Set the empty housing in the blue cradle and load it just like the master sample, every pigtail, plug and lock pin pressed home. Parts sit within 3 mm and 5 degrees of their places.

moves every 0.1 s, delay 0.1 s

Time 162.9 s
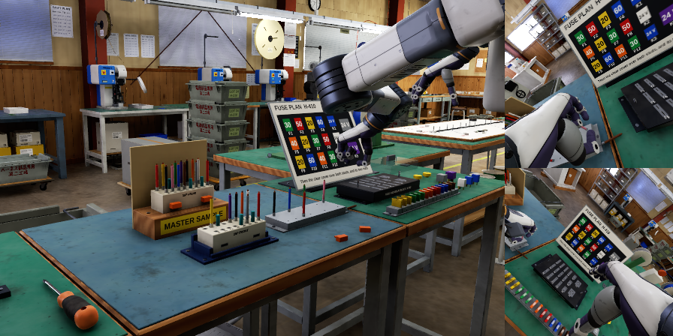C512 R636521594500600500419500559096t515488623i521606624m504606625r487607622l472604602e697410546 L570565561500600509577505436010t518471606i517435608m506456574r490460566l479461560e542506472

R500527500e499525503 L500527500e501525500
R500523500e500523500 L500522500e500523500
R500522500e500523499 L500522500e500523500
R500522500e500523499 L500523500e500523500
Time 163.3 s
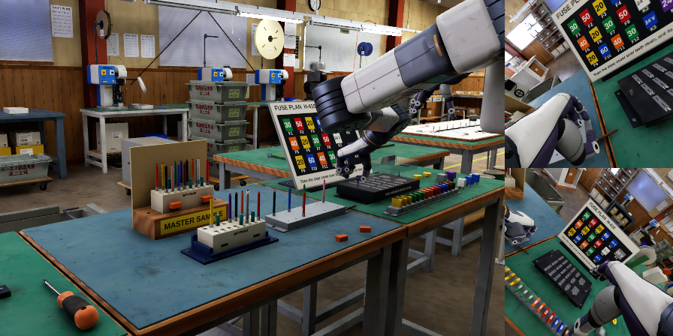C512 R636531594500600500419500559096t515488623i521606624m504606625r487607622l472604602e697420547 L570576561500600509577505436010t518471606i517435608m506456574r490460566l479461560e543516472

R500523500e500523500 L500524500e500523500
R500523500e500523500 L500523500e500523500
R500521500e501522498 L500520500e499522500
R500515500e502520495 L500515500e498519500
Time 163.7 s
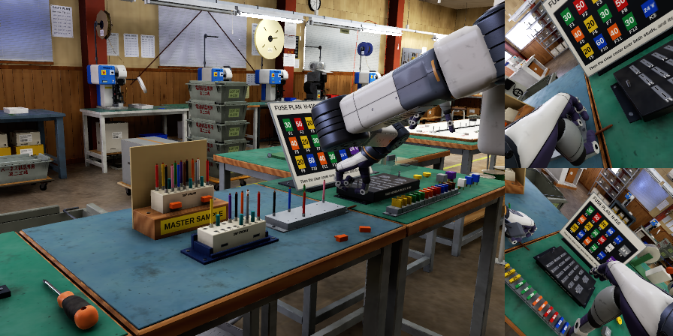C512 R636540594500600500419500559096t515488623i521606624m504606625r487607622l472604602e697429547 L570585561500600509577505436010t518471606i517435608m506456574r490460566l479461560e543525472

R500507500 Le499511500
hold
hold
hold
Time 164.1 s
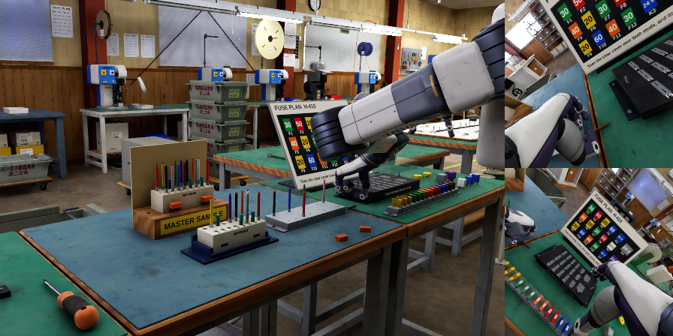C512 R636543594500600500419500559096t515488623i521606624m504606625r487607622l472604602e698434546 L570587561500600509577505436010t518471606i517435608m506456574r490460566l479461560e542530472

hold
hold
L504505505498500501500
L507509509497500503500
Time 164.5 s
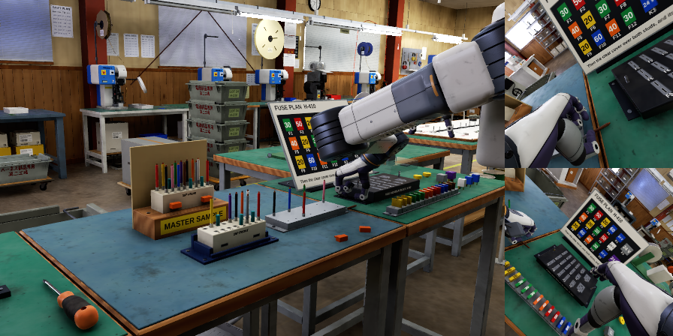C512 R635543594500600500419500559096t515488623i521606624m504606625r487607622l472604602e698434546 L570588561500600508577505436010t518471606i517435608m506456574r490460566l479461560e543530473

L509514510496500503500
L506515508497500503500
L503515504498500502500
L501512502
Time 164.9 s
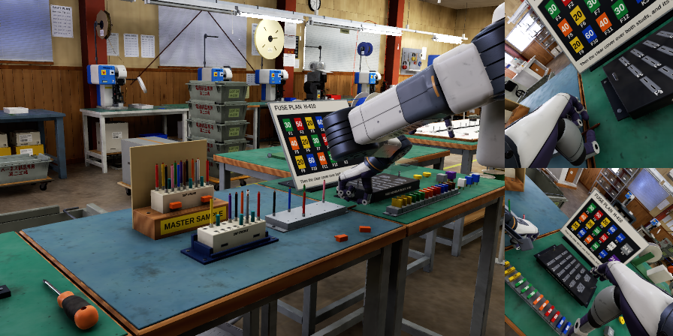C512 R636543594500600500419500559096t515488623i521606624m504606625r487607622l472604602e698434546 L573593565496600503577505436010t518471606i517435608m506456574r490460566l479461560e550531477

L500509500
L500506500
hold
L500502500
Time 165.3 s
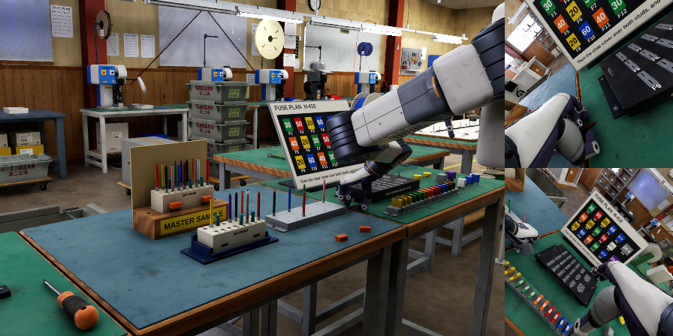C512 R636543594500600500419500559096t515488623i521606624m504606625r487607622l472604602e698434546 L573596565496600503577505436010t518471606i517435608m506456574r490460566l479461560e551532477

Lt500495500i501505500
hold
Li500505500
Li500505500
Li500505500
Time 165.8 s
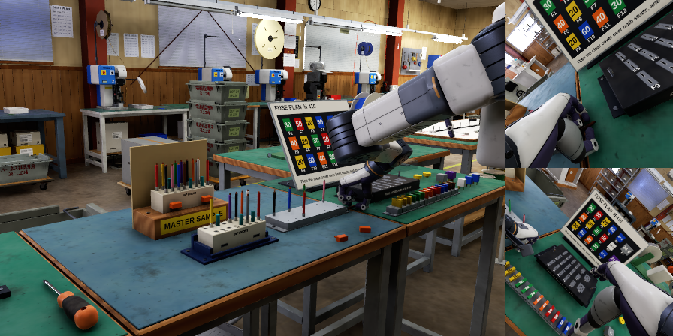C512 R636543594500600500419500559096t515488623i521606624m504606625r487607622l472604602e698434546 L573596565496600504577505436003t517466606i518440608m506456574r490460566l479461560e551532477

Lt500499500i501505500
Lt500498500i501505500
Lt500497501i501505500
Lt500497501
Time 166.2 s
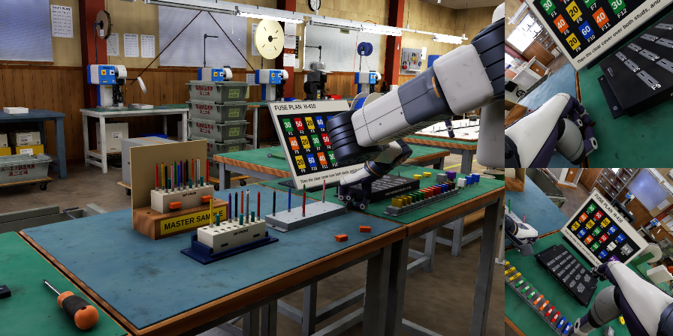C512 R636543594500600500419500559096t515488623i521606624m504606625r487607622l472604602e698434546 L573596565496600504577505436000t517464606i519446608m506456574r490460566l479461560e551532477

Lt500501500i499500500
Lt500498498i500502498m500500499r500500498l500500499
Li500503498m500500497r500500497l500500497
Lt501497498i501504498
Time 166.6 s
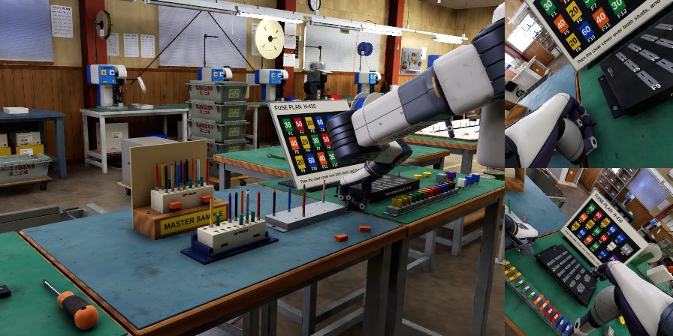C512 R636543594500600500419500559096t515488623i521606624m504606625r487607622l472604602e698434546 L573596565496600504577505436000t517464606i519447608m506456574r490460566l479461560e551532477

L500498500t501497499m500500497r500500497l501500497
L500496500500500499500t501496499m500500497r500500497l501499498
L500493499504500497500m500500497l501499498
L499492498508501494500i500504498m500500497r500500497l500500498
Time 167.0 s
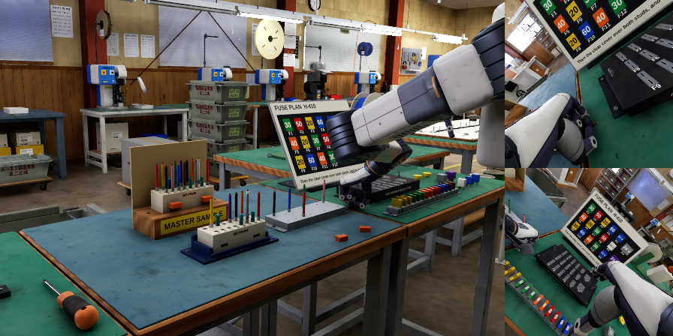C512 R636543594500600500419500559096t515488623i521606624m504606625r487607622l472604602e698434546 L573596565496600504577505436000t518464605i519448607m506456570r490460562l479460556e551532477

L499491496512501492500
L499491496514501491500m500500497r500499497l500500498
L500491496514501490500
L499491497514501490500t500496498m500500497r500499498l500499498e481512476
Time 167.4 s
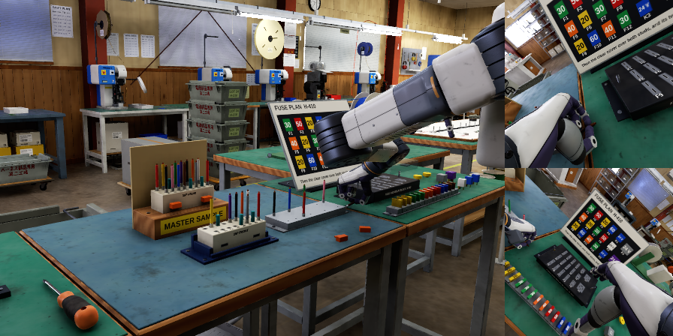C512 R636543594500600500419500559096t515488623i521606624m504606625r487607622l472604602e698434546 L573592564506598517577507436000t518463606i519448608m506456567r490460559l479460554e543533471

L499491497512501491500e484510478
L500494497510501493500i501505497m500499498r500499498e487504484
L500496498506501496500e491498492
Lm500499499r499499499l500499499
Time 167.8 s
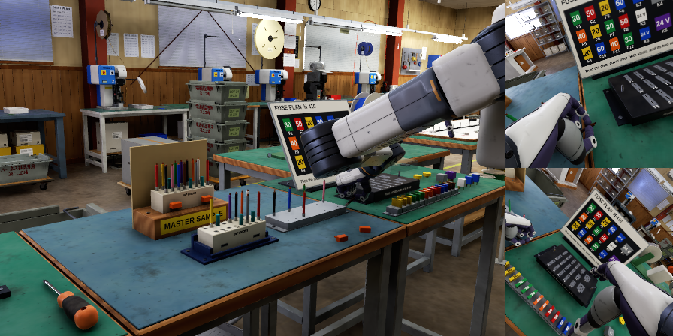C512 R636543594500600500419500559096t515488623i521606624m504606625r487607622l472604602e698434546 L573588563518592534577509437000t518463606i519448608m506456564r490459557l478459552e536536462

L500500500
Lr499498499
hold
L499500499
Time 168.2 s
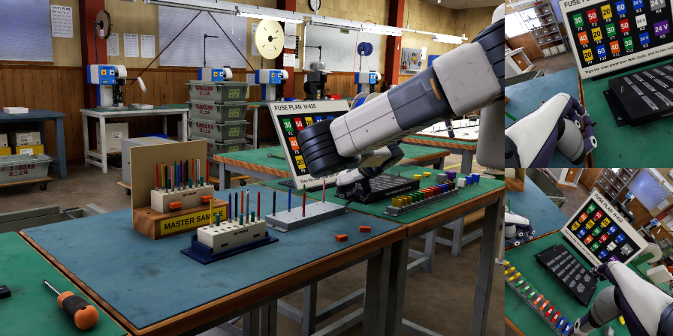C512 R636543594500600500419500559096t515488623i521606624m504606625r487607622l472604602e698434546 L573588563519592535577509436000t518463606i519448608m506455563r489457556l478458551e536536462

L498499498t500497499i501504498r500500501
L497498497m500500501l501500501
L497496497498500501500
L496494497497500502500m500501502r500500501l501501501
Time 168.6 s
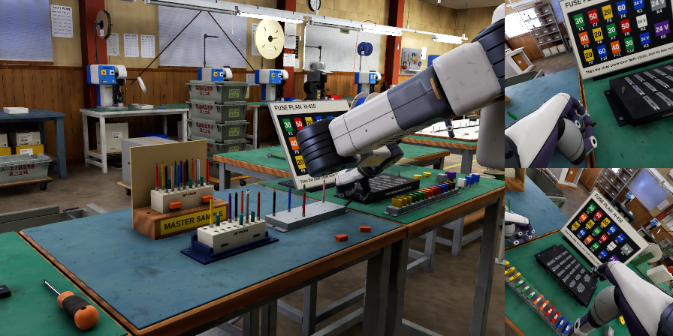C512 R636543594500600500419500559096t515488623i521606624m504606625r487607622l472604602e698434546 L572588562518592534577508436000t518464606i519448608m506455564r490457557l478458552e535535462

L496493498497500503500t500497499r500501501
L496492497497499503500i500503498l500501501
L496493496496499503500m500500501
L496493496496500503500r500500501
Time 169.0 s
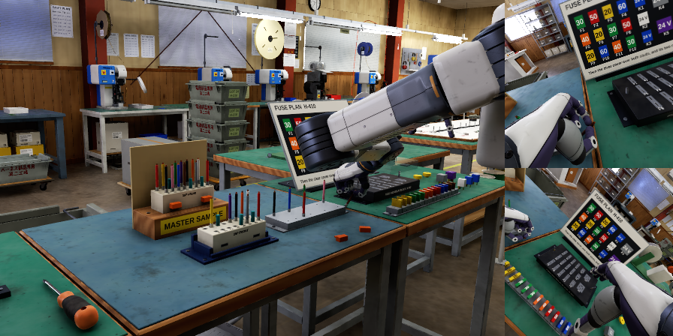C512 R636543594500600500419500559096t515488623i521606624m504606625r487607622l472604602e698434546 L571585561515594531577509437000t518464607i519448608m506456565r490458558l478459552e534533463

L496493496496500503500
L495493496496500503500
L495494496496500503500
L494494495496499504500
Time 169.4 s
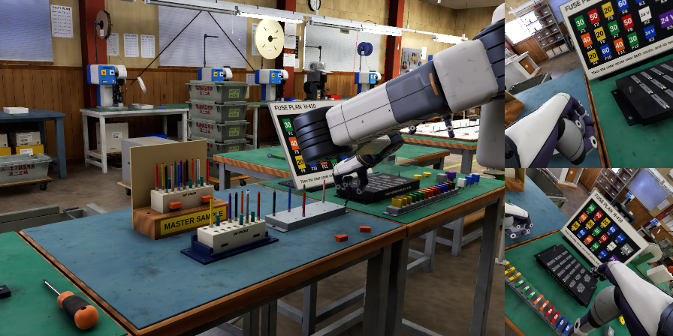C512 R636543594500600500419500559096t515488623i521606624m504606625r487607622l472604602e698434546 L569582559511596525576508436000t518464607i519448608m507456565r490458558l478459553e533529464

L494495495496499504500
L496496496m500500501r500500501l501500501
L499497499498500501500m500500502
L500495500501500499500l501500501
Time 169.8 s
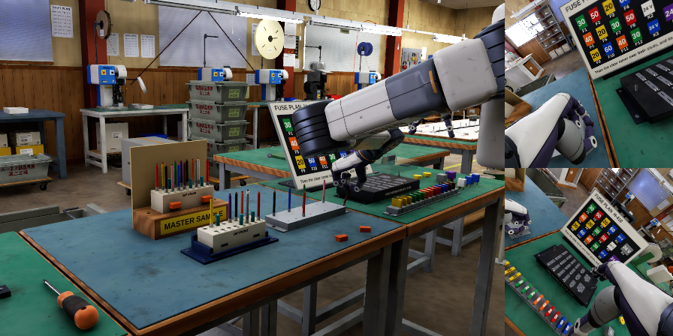C512 R636543594500600500419500559096t515488623i521606624m504606625r487607622l472604602e698434546 L567581557507597521577508436000t517463607i519448608m507456566r490458559l479460554e532527465

L500492500503500496500r500501501l500500501
L498488498507501493500
L496486497509501491500
L492487494511501489500
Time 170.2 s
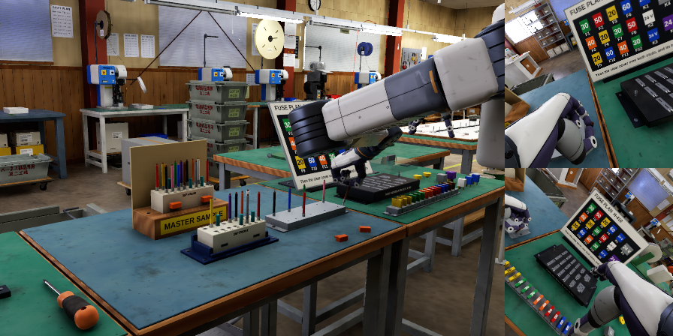C512 R636543594500600500419500559096t515488623i521606624m504606625r487607622l472604602e698434546 L567576557514595529577507436000t517463606i519448608m507456567r490459560l478460554e529528460

L489490491511501488500
L486494488512502487500
L485497487512502487500
L485499487512501488500
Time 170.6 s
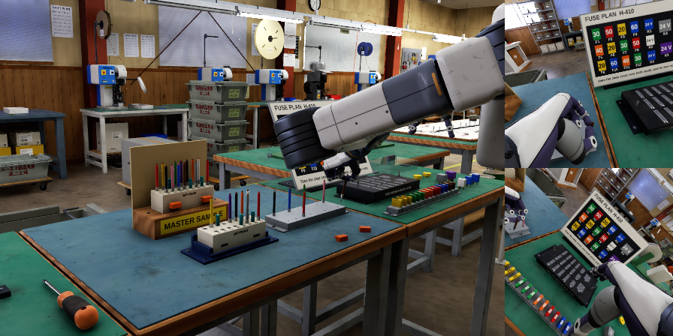C512 R636543594500600500419500559096t515488623i521606624m504606625r487607622l472604602e698434546 L563573554528587541577505436000t517463606i519448608m507456567r490459560l478460554e524530451

L487501488510501489500
L490502490508501491500
L493502494506501494500
L496501497
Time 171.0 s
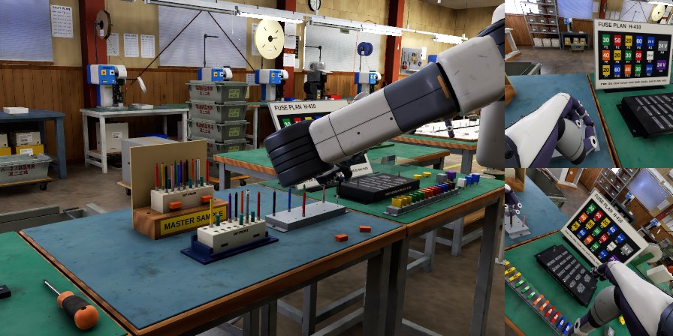C512 R635543594500600500419500559096t515488623i521606624m504606625r487607622l472604602e698434546 L559573550541576551576503435000t517463606i519448608m507456567r490459560l478460554e519535435

L498500499502500499500
hold
hold
hold
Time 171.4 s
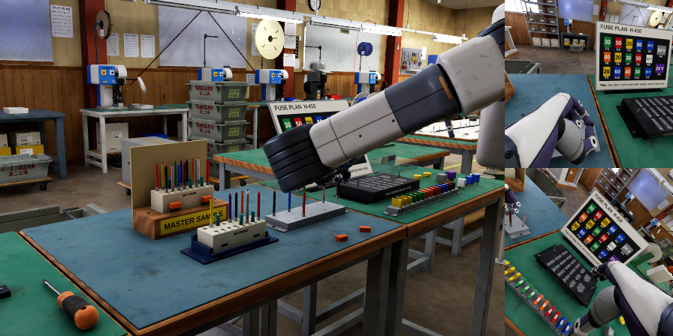C512 R636543594500600500419500559096t515488623i521606624m504606625r487607622l472604602e698434546 L558573550541574553576503435000t517463606i519448608m507456567r490459560l478460554e519536434

L500502500500500497500
L500503499501500495500
L500504498502500495500
L500503498502500496500
hold
